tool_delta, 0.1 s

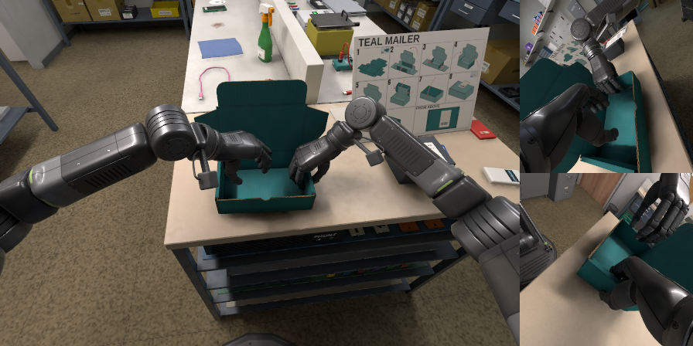R 125 519 414, 0 100 0, -99 0 -17, 5, tips 15 39 123, 21 60 125, 4 58 124, -12 59 121, -28 57 109. L -20 440 380, 13 98 14, -88 19 -45, 48, tips 15 -15 124, 21 -78 125, 4 -78 125, -12 -79 122, -27 -81 109. Base. Head 0 48. Camera 543, 0 76 66, 100 0 0

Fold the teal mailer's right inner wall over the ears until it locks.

R500500501500500500496t500508497i499493497m500497499r500500500l500500500 L520480502505495481501t500500500i500501501m500499500r500500500l500500500 B500500500
